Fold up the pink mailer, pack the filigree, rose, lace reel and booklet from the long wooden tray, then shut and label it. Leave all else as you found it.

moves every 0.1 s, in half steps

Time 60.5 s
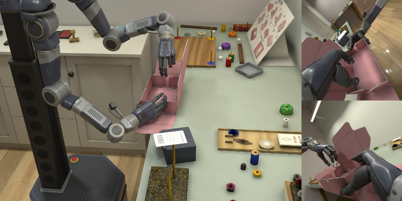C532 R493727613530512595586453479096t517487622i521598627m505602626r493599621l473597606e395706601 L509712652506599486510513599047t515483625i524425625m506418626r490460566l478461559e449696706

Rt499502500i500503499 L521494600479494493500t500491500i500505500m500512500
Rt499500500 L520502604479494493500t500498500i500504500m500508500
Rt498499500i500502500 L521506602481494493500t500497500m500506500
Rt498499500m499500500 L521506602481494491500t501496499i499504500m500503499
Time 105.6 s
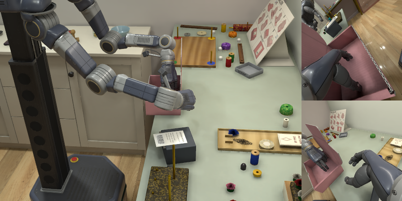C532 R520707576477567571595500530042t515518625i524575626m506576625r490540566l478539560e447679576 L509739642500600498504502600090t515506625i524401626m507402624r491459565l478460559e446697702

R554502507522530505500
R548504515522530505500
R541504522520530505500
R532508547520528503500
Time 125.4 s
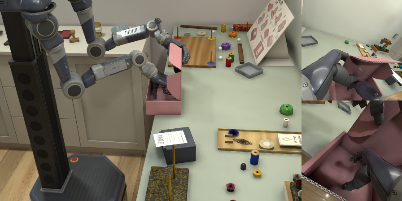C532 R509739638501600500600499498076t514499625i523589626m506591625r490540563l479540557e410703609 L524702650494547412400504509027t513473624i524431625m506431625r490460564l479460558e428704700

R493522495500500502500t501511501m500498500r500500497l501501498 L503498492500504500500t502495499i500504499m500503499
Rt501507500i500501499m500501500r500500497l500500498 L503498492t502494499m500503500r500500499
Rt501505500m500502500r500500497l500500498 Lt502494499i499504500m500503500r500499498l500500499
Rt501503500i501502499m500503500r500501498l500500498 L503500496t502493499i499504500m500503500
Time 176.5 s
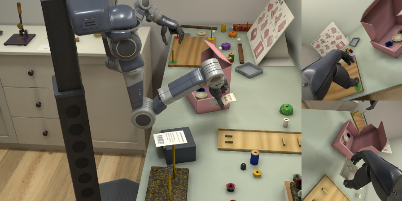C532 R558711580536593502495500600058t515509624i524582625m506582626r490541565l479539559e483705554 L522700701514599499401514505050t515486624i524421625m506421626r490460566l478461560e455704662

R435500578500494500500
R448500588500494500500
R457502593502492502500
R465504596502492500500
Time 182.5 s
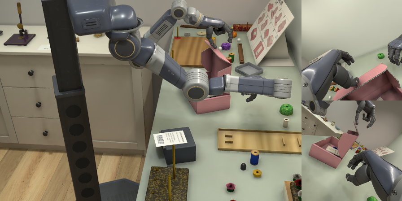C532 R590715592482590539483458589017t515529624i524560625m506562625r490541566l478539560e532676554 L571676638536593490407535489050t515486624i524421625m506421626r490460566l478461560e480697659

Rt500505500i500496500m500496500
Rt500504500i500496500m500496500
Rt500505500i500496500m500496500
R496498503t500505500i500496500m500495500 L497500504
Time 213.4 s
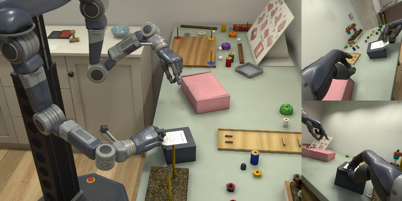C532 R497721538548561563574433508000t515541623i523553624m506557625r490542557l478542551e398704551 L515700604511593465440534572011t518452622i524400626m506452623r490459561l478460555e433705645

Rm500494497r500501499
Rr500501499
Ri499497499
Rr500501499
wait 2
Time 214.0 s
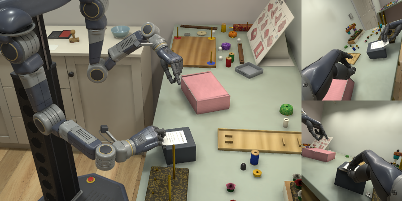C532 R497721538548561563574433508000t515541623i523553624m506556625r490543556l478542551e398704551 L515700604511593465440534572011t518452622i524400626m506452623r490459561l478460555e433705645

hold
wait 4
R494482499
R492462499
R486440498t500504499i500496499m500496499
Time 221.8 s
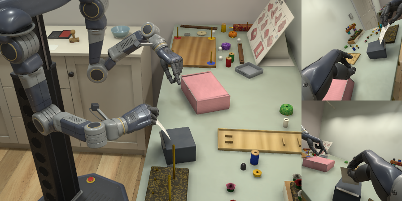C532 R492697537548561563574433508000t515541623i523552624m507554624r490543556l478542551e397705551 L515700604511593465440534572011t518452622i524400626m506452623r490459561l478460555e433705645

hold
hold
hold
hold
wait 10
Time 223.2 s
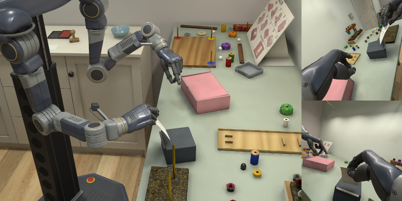C532 R492697537548561563574433508000t515541623i523552624m506554624r490543556l478542551e397705551 L515700604511593465440534572011t518452622i524400626m506452623r490459561l478460555e433705645

R523496537 L519506537500486500500
R546492575502500500500 L541514572500474502500
R555492590 L549518587499470504500
R555492588502500502500 L551518588500468502500
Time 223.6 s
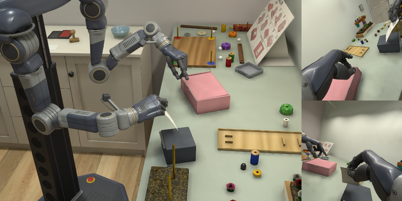C532 R502696552547561564574434508000t515541623i523552624m506554624r490543556l478542551e397705552 L524703619516593467427533560011t518453622i524400626m506452623r490459561l478460555e435705644

R555490588 L551518586500468502500
R553490586502500502500 L549516583500468502500
R553492584 L549516583500468502500
R553492586502502500500 L549516583500470500500
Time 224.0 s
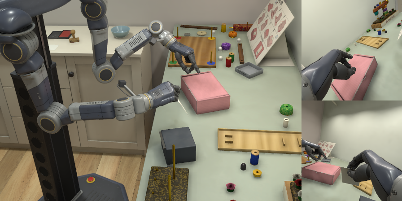C532 R515694571546561565576435508000t515541623i523552624m506554624r490543556l478542551e401704553 L536707637521593471414532540011t518453622i524400626m506452623r490459561l478460555e440705644

R553490588502502500500 L549518583500470502500
R551490586502500500500 L550518577500470502500
R551490584502500502500 L560524550500476500500
R553492584 L564534521502482500500
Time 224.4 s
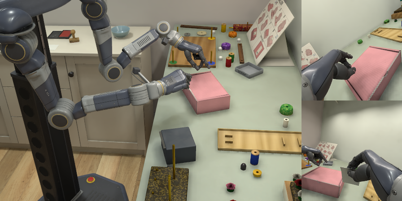C532 R527692590545561566577436507000t515541623i523552624m506554624r490543556l478542551e410702555 L549712651525593475408531523011t518453622i524400626m506452623r490459561l478460555e448705644

R553492584502500500500e551480527 L549546498
R553492584502500500500 L530550488
R553496584502502502500 L512542489
R553500584502502502500 L499528496
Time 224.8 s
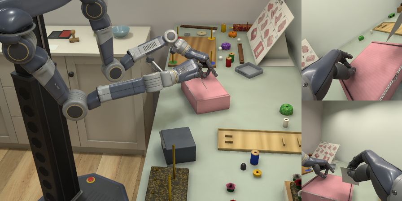C532 R539692609544560567578437506000t515541623i523552624m506554624r490543556l478542551e421696561 L555722650526594476407531521011t518453622i524400626m506453623r490459561l478460555e450705644

R556506582t500506498i500495499m500497499 L496514497
R558512578502500500500
R558520576502500502500 L496510497500500502500
R553528570502502502500
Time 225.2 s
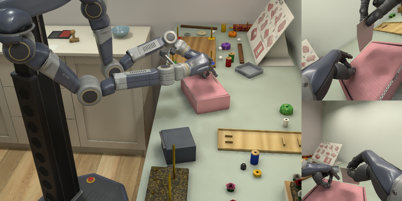C532 R552695626543560568579438505000t515541623i524551625m506554625r490543556l478542551e434686569 L555722650527593477407532520011t518453622i524400626m506453622r490459561l478460555e449705644

R532540545
R510550519
R497534504
hold
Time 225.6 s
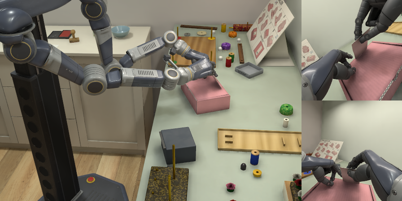C532 R555703631543560568579438505000t515541623i524551625m506554625r490543556l478542551e439678575 L555722650527593477407532520011t518453622i524400626m506453622r490459561l478460555e449705644

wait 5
R498498498
hold
hold
hold
Rt500507498i498495498
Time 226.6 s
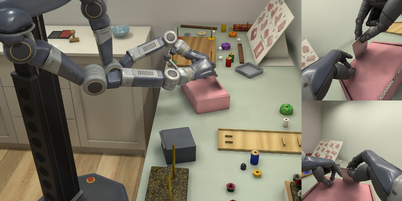C532 R555703630543560567579438504000t515541623i524551625m506554625r490543556l478542551e439678575 L555722650527593477407532520011t518453622i524400626m506453622r490459561l478460555e449705644

hold
hold
hold
hold
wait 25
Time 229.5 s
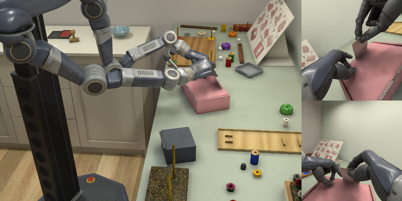C532 R555703630543560567579438504000t515541624i523551625m506554625r490543556l478542551e439678575 L555722650527593477407532520011t518453622i524400626m506453622r490459561l478460555e449705644

R478518495
R459536492
R457546492t501507498i499494498
R469544494
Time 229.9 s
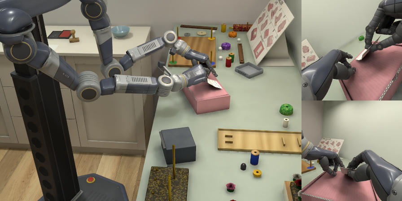C532 R548711629543560567579438504000t515541624i523551625m506554625r490543556l478542551e433685574 L555722650527593477407532520011t518452622i524400626m506452622r490459561l478460555e449705644

R478542495
R484540498
R492532497
R496524499 L497506496
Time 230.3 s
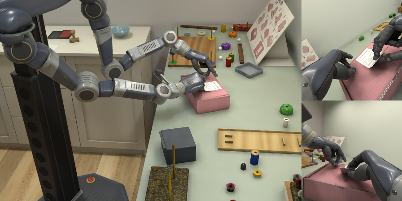C532 R546719628543560567579438504000t515541624i524551625m506554625r490543556l478542551e431686576 L555722650527593477407532520011t518453622i524400626m506453622r490459561l478460555e449705644

R498512500 L499488490
Rt501508497i498494497 L503468478
L511472445
L513494417
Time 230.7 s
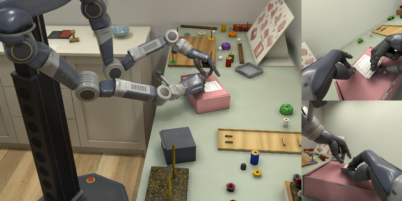C532 R546720629543560567579438504000t515541624i523551625m506554625r490543556l478542551e432685576 L557718642526594476407531521012t518453622i524400626m506452623r490459561l478460555e450705643

L507514436
L498526471
L497528494
Rt501506498i499495498m500497499 L496524499
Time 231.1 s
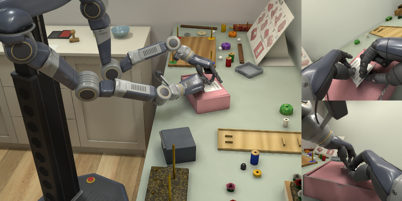C532 R545720629543560567579438504000t515541624i523551625m506554625r490543556l478542551e432685576 L558722636527593476407532520011t518453622i524400626m506453622r490459561l478460555e448705643

R496494499t501502500i500498500m500499500 L494522501
R496490499t500499500i500501500m500501500
R496488499t501498500i500503500m500502500
R494490499t501497500i500504500m500504500 L494520501
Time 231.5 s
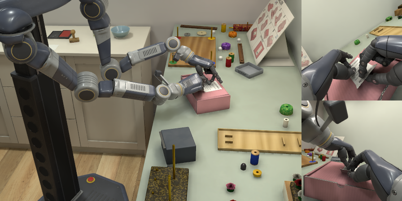C532 R545720629543560567579438504002t513537625i523552624m506555625r490543556l478542551e431686576 L558722635527593476408532521011t518453622i524400626m506453621r490459561l478460555e448705643

R490492497t502497499i500505500m500505500
R488492496t503493499i500510500m500508500r500500503l501498502
R488492496t504493499i500509500m500507500r500499504l500498505 Lt498501501
R486492496t505493499i501508501r500498507l500499504
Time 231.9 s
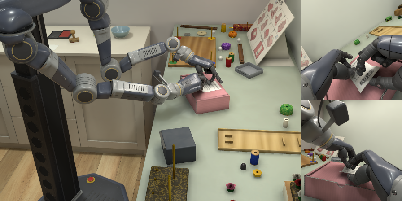C532 R544719628543560567579438504018t512530624i523562625m506563625r490542559l478540554e429688575 L558722635527593476408532521010t518453622i524400626m505455620r490459561l478460555e447705643

R480494495t505495500r500499504l500499503 Lt499491497i500504501m500501502
R476494495t506496500r500500504 Lt500481490i499511502m500505499r499500499l500500499
R476494495t506497500r500500502l500500502 Lt501477487i499513502m500506498r499499498l500499498
R478496495r500500502l500500502 Lt501482490m500502501r500500497
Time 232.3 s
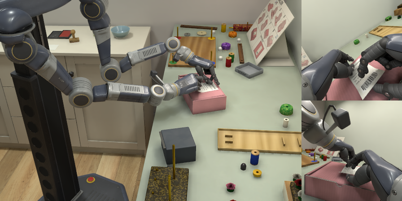C532 R540719627544560567578438504023t515526624i524564625m506564625r490541564l478539557e425691574 L558723635527593476407532521000t519437615i523415629m505463615r490458559l478459554e447705643

R484496496r500500502 Lt500488493i500502500r500499497l501499498
Rt503500500r500500502l501500502 Lt499498499l500499498
Lm499495506r500499498
Rt498503501r500499501 Lm499495505r500499498
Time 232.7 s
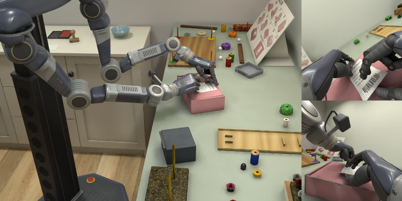C532 R539719627543560567578438504023t519526624i524564625m506564625r490541566l479539559e423693573 L558723635527594477407531521000t519433613i522417629m506465614r490458557l478458552e448705643

Rt497503501l500500501 Ll500500499
Rt497503500 Lt499506503i500492499m499493506r500499498l500499498
Rt498502500 Lt498513507i501487498m499490508r500499498
Lt498514507i501486497m500489509l500499498
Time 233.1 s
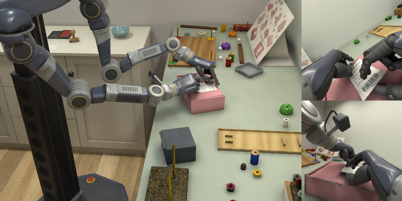C532 R539719627543560567579438504020t515529624i524564625m506564625r490540566l479539560e423692573 L558723635526594477407531521000t518439616i523410628m505465614r490457554l478457550e448705643

Lt498508505i501492499m501490509l500500499
Lt497512505i501491498m501487510r499499499l500500499
Lt497512505i500492498r499500502l501501502
Lr500501504l501502503
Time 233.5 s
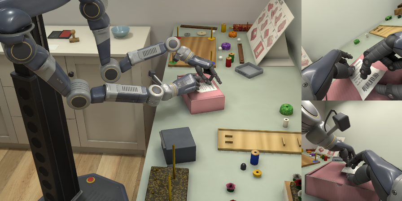C532 R539719627543560567579438504020t515529625i524564625m506564625r490540566l479539560e423692573 L557723635526594477407531521002t518448621i523400626m505463615r490456555l478458550e448705643

Lr500502505l501502504
Lt498503501r500502504l501502504
L497504504t499503498i500506502m501482508
L497476510t500493493i500512502m501486505r500499500l501500500
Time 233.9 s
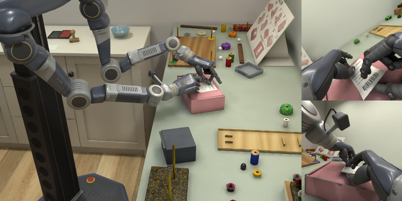C532 R539719627543560567579438504020t515529625i524564625m506564625r490540566l479539560e423692573 L557722636526594477407530521005t518449620i523402627m505456619r490459560l478460554e448705643

L495448522502498502500t500496495i500510502m501486505r500499499l500499499
L486436541509492507500t497518506i501500500m501477506r500500501l500500501
L470448544513486510500t496547511i500488497m501456507r500502505l500501504
L454474526509488507500t495562507i500485497m501452505r500500504l500501503
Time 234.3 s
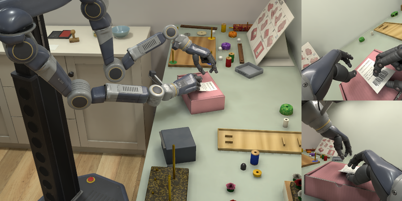C532 R539719627543560567579438504020t515529625i524564625m506564625r490540566l479539560e423693573 L553712644522596484404525516047t515473626i523402626m507421628r490459562l478460556e451705643

L447494505505492505500t499549500i500489497m500467500r500499503
L444502495505494505500t501528495m500481497r500500502l501500502
L445504491506494503500t501511497r500500502
L449510487506492503500
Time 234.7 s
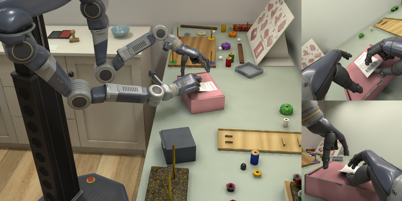C532 R539719627543560567579438504020t515529625i524564625m506564625r490540566l478539560e423693573 L542712643521597489403522511096t515511623i524394624m507394625r490459565l479461558e441706643

L458518482r500501501l500500502
L477530475502498500500
L494540473r500501501
L500542482
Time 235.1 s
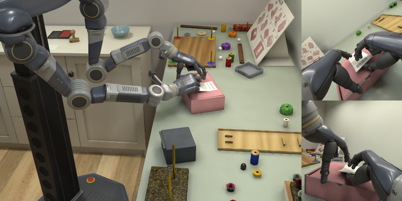C532 R539719627543560567579438504020t515529625i524564625m506564625r490540566l479539560e423693573 L538720638520598491403521510096t515512623i524394624m507393625r490460566l478461560e432705645

L503540492
L506534499
L506524499
L504510501
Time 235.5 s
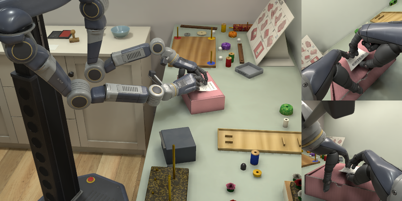C532 R539719627543560567579438504020t515529625i524564625m506564625r490540566l479539560e423692573 L540725638521597491403522510096t515512623i524394624m507393624r490460566l478461560e430705645

L498508500m499501501
hold
hold
hold
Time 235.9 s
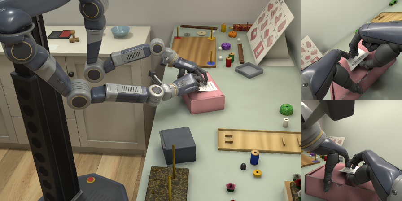C532 R539719627543560567579438504020t515529625i524564625m506564625r490540566l479539560e423692573 L540725638522597491403523510096t515512623i524394624m507393625r490460566l478461560e430705645

hold
Lm499501501
hold
hold
Lm499502501
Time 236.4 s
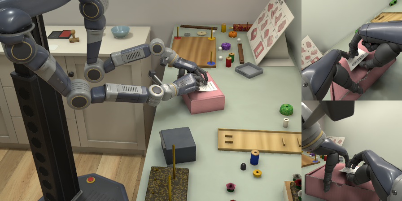C532 R539719627543560567579438504020t515529625i524564625m506564625r490540566l479539560e423692573 L540725638522597491403523510096t515512623i524394624m506393625r490460566l478461560e430705645

Lm499502502
hold
hold
R496500499 L498512502
R492500499 L498514502
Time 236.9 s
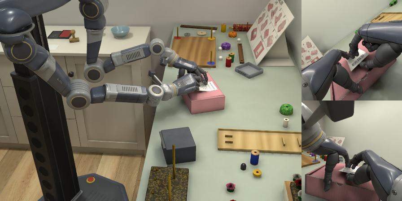C532 R538719627543560567579438504020t515529625i524564625m506564625r490540566l479539560e423693573 L540725638523597491403524510096t515512623i524394624m506393626r490460566l478461560e430705645

R490502499
R490502499 Lm499503500
R488500498 L498514500
R482500498
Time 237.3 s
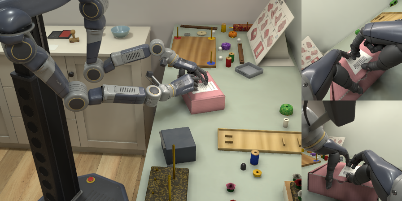C532 R536719626543560567579438504020t515529625i524564625m506564625r490540566l479539560e421694573 L540726638523597491403524510096t515512623i524394624m506392625r490460566l478461560e429705645

R480500497
R480498497 Lm499504502
R486500498
Lm499505502
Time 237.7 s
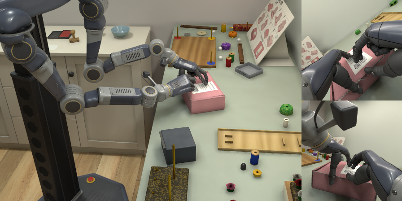C532 R533719626543560567579438504020t515529625i524564625m506564625r490540566l479539560e417697571 L540726638523597491403524510096t515512623i524394624m506392625r490460566l478461560e429705646

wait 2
L496512501m499506502
hold
R502500500
hold
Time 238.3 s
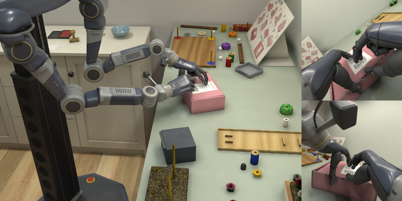C532 R533719626543560567579438504020t515529625i524564625m506564625r490540566l479539560e417696571 L540726638523597491403524510096t515512623i524394624m506392625r490460566l478461560e429705646

Lm499507502
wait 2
R491486477496498503500 L492490501m500507502
R484468451489496507500t500496500i500504500m500504500 L486472496
R485458433485494510500t500488500i500512500m500513500 L479472477
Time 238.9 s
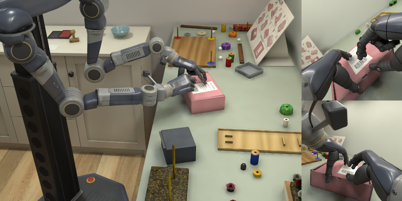C532 R532716621541564565580440508021t515529625i524565625m506565625r490540566l479539560e416698566 L539723638521597491403522510096t515512623i524394624m506398627r490460566l478461560e430705645

R488456426482492512500t500480500i500520500m500520500 L471486462m500497499
R495460419482492514500i500516500m500516500 L477504473m500495498
R501460417482492514500 L489516490
R505462418480494511500 L498522500
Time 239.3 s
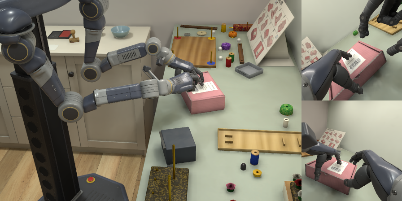C532 R530708604531575558584450520059t515510625i524583626m506584625r490540566l479539560e418698560 L535723632520598491403521510096t515512623i524394624m506395625r490460566l478461560e426705647

R507462418480494511500t500499500 L498518500
R505460418482492512500 L490490499
R502462424483492510500 L478470495
R500476454489496507500 L461472493
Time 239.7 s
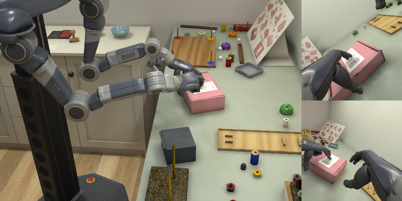C532 R532700585521585548587461531060t515509625i524584625m506584625r490540566l479539560e426693555 L533722632520598491403521510096t515512623i524394624m506394625r490460566l478461560e425704647

R498492486 L445492491
R496498499 L458510494
L482520498
L496526499
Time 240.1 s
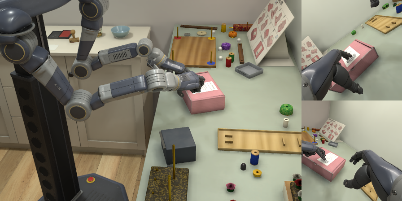C532 R531699584520586547587462532060t515509625i524584625m506584625r490540566l479539560e428693554 L525723631520598491403521510096t515512623i524394624m506394625r490460566l478461560e416702649

L500524498
L500514500
hold
hold
